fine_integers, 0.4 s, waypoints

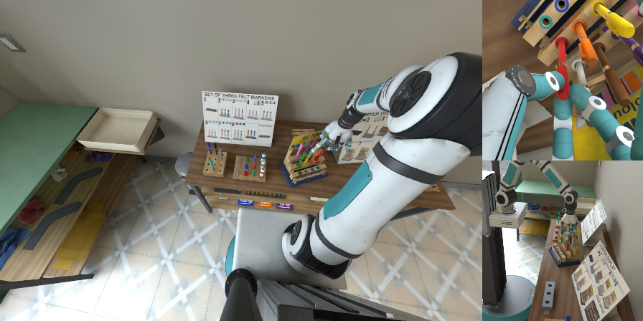R 504 -164 217, 1 1 -100, 97 24 1, 7, tips 0 -11 146, 89 -29 145, 7 9 147, -7 9 146, -89 -29 145. Base. Camera 9 193 844, 51 5 -86, 10 -99 0
50393,-16359,21666,-19357,-24738,-221,681,0,-1105,14621,8924,-2867,14479,698,942,14653,-651,941,14632,-8900,-2916,14497,0,0,0

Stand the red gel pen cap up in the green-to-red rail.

50420,-16357,20547,-19362,-24745,-40,0,0,-119,14075,8929,-2876,14472,151,215,14189,-127,211,14189,-8903,-2926,14492,2,-10,1
